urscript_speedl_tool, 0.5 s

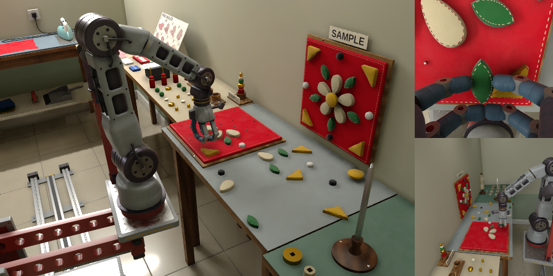R -46 704 1215, 0 100 -2, 51 -2 -86, 21, tips 18 -20 131, 18 17 131, -18 7 127, -18 -5 127. Base. Camera 756, -3 50 87, 100 5 0

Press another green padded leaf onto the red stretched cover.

speedl(in_tool([0.027, -0.144, 0.015, 0.00, 0.01, 0.10]), a=5)
rq_move(242)
set_thumb([0.000, 0.000, 0.000])
set_index([0.000, 0.000, 0.000])
set_middle([0.000, 0.000, 0.000])
set_ring([0.000, 0.000, 0.000])
set_base([0.000, 0.000, 0.000])
